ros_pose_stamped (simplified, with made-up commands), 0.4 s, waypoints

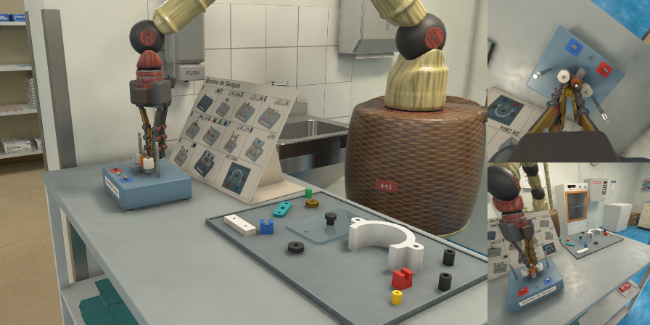R 589 -465 108, 0 0 -100, 24 -97 0, 10. Camera 1337 393 401, -76 -58 -28, -61 79 0
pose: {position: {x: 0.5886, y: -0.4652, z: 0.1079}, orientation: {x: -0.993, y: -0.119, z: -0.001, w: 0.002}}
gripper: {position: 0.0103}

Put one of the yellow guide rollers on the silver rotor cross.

pose: {position: {x: 0.5885, y: -0.4658, z: 0.1032}, orientation: {x: -0.993, y: -0.119, z: -0.001, w: 0.002}}
gripper: {position: 0.0205}
